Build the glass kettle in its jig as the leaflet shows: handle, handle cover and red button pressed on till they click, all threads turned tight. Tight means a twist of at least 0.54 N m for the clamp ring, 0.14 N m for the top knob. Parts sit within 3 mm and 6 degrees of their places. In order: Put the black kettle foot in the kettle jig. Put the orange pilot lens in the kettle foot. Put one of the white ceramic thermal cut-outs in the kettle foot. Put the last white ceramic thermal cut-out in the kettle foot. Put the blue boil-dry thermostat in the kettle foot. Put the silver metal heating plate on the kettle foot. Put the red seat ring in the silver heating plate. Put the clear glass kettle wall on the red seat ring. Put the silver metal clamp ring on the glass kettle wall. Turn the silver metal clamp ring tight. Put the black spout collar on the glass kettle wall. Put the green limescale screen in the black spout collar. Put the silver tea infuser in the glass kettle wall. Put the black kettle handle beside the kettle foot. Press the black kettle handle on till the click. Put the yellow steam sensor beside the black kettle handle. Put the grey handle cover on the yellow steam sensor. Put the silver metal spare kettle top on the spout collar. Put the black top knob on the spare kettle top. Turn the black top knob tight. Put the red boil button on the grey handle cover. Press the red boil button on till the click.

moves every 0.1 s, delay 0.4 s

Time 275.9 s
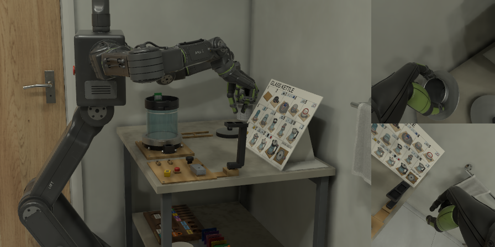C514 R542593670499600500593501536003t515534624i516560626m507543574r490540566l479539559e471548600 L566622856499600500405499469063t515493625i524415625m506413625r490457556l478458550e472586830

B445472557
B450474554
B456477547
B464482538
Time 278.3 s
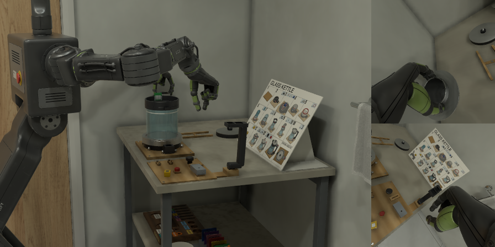C514 R513593677500600500576500565003t515534624i516560626m507543574r490540566l479539559e470548589 L473614859500600500418500442063t515493625i524415625m506413625r490457556l478458550e392586805

L500457460499516500500
L500457460499516500500
L500457459499515500500
L500458460500515500500
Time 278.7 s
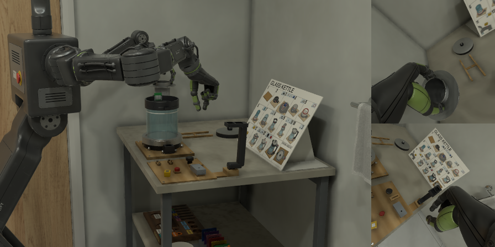C514 R513593677500600500576500565003t515534624i516560626m507543574r490540566l479539559e470548589 L474597843500600500409500460063t515493625i524415625m506413625r490457556l478458550e390585807

L500464458500517500500
L500473455499518500500e512489497
L500484452499518500500e506492499
L500493451499519500500e502493501
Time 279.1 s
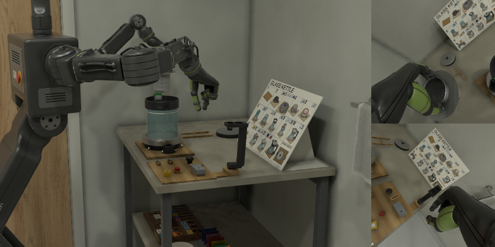C514 R513593677500600500576500565003t515534624i516560626m507543574r490540566l479539559e471548589 L474580826500600500402500481063t515493625i524415625m506413625r490457556l478458550e394580807

L500500450499520500500e501498500
L500502450499520500500e503498499
L500505451499519500500e504499498
L500510454499517500500
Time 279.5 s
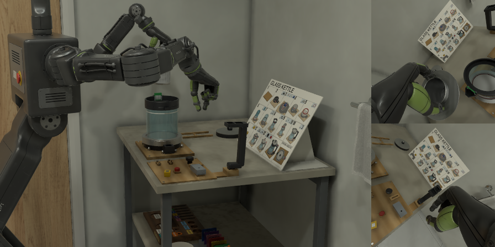C514 R514593677500600500576500565003t515534624i516560626m507543574r490540566l479539559e471548589 L474570806501600500400500508063t515493625i524415625m506413625r490457556l478458550e398575806

L500522464499514500500
L500534477499509500500
L499542487499505500500
L498545493499503500500
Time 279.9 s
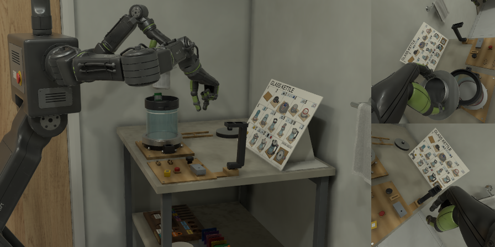C514 R513593677500600500576500565003t515534624i516560626m507543574r490540566l479539559e471548589 L475572785500600500407500536063t515493625i524415625m506413625r490457556l478458550e399574806

L498538497500502500500
L498527498
L499515499
L499506500
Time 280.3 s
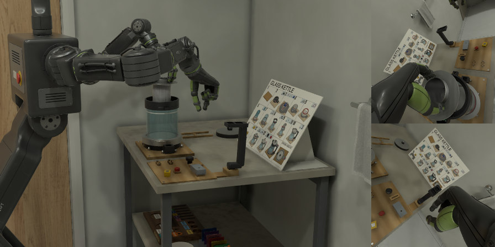C514 R514593677500600500576500565003t515534624i516560626m507543574r490540566l479539559e471548589 L475587775500600500412500547063t515493625i524415625m506413625r490457556l478458550e398583804

hold
hold
hold
hold
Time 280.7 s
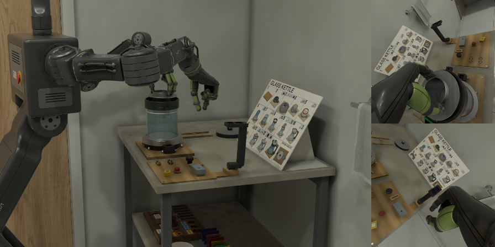C514 R513593677500600500576500565003t515534624i516560626m507543574r490540566l479539559e471548589 L475598775500600500412500548063t515493625i524415625m506413625r490457556l478458550e394590802

hold
L498499501
hold
L498499501
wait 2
L499504499501500499500
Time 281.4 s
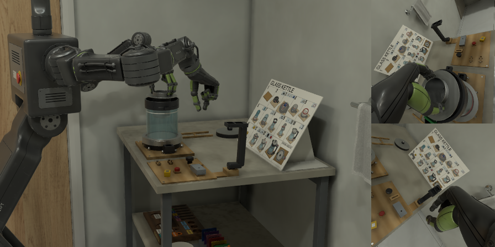C514 R514593677500600500576500565003t515534624i516560626m507543574r490540566l479539559e471548589 L475598775500600500412500548063t515493625i524415625m506413625r490457556l478458550e394590803

L500509498502500498500
L499510498502500498500
L499509499
L499509500
L499508501
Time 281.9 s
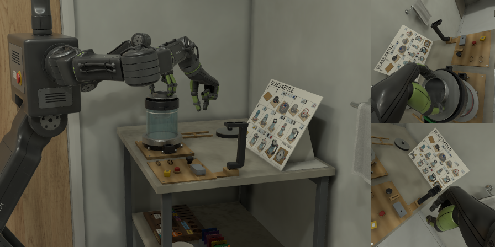C514 R514593677500600500576500565003t515534624i516560626m507543574r490540566l479539559e471548589 L475599775501600501412500548063t515493625i524415625m506413625r490457556l478458550e393590803

L498504501
L498501500
hold
hold
